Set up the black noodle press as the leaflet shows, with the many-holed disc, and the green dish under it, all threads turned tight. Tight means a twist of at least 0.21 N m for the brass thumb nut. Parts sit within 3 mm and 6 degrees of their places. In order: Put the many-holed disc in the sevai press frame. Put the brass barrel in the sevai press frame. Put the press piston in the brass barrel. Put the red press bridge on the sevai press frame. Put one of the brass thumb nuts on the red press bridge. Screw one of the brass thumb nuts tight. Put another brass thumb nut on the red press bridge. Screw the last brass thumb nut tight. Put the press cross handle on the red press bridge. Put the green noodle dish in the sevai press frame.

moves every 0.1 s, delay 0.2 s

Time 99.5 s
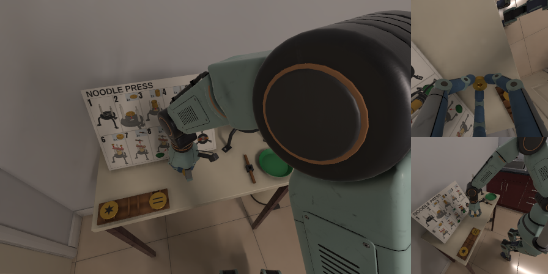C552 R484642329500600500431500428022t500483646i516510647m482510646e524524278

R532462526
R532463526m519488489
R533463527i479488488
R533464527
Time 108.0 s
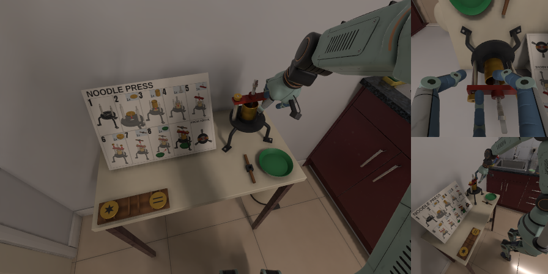C552 R552609374490590543405478524048t500464647i531518647m480513643e552515270

R511501509m490502502
R513500504m493499501
R512499499m496496500
R511499494m500496499
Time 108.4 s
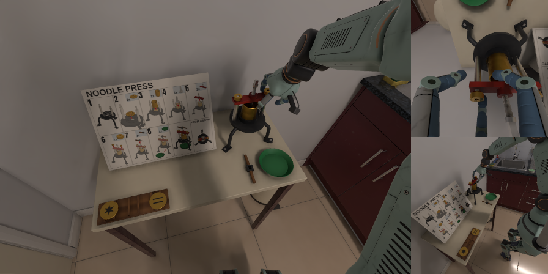C552 R554610379490590542405478523059t500464647i531518647m468526647e553518274

R508498490m502495499
R504498487m506494499
R499500486m508495499
R493500488m511497498
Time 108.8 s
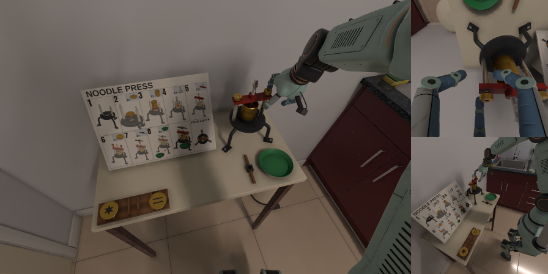C552 R558609377490590543405478524062t500464647i531518647m460522648e554517272

R489500490m512497498
R486500495
R484501500m510505499
R485502506m507508501
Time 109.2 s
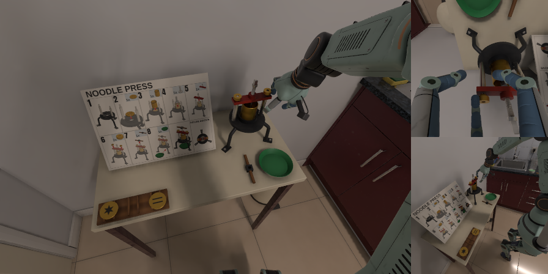C552 R557609373490590543406478524057t500464647i531518647m463510646e553515269

R489503511m502511502
R494504515m497512503
R499504516m492512504
R506503514m489510504
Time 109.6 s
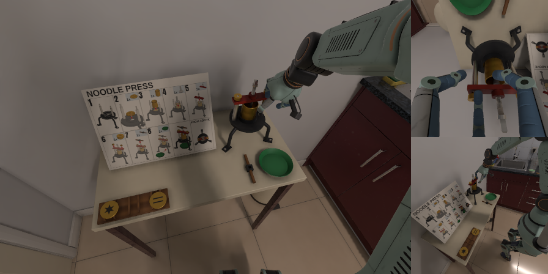C552 R552609374490590543405478524047t500464647i531518647m480512643e552515270

R511502510m490507503
R512500504m492502501
R512499499m495498500
R511499494m498495500
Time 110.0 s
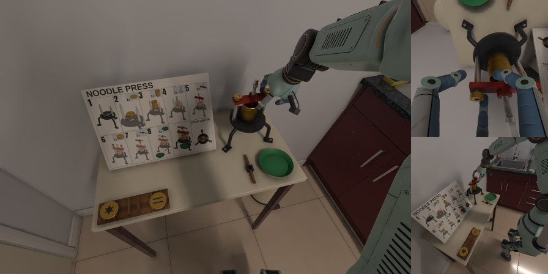C552 R554610379490590542405478523058t500464647i531518647m471528647e553518274

R509498490m502492500
R505498487m506490499
R500499485m509488498
R493499486m513489497
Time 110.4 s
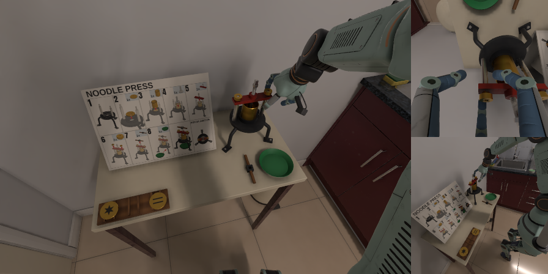C552 R558609377490590543405478523064t500464647i531518647m460528648e554517273

R488500489m515493497
R486500495m513499498
R485501500m512504499
R485502506m508508500
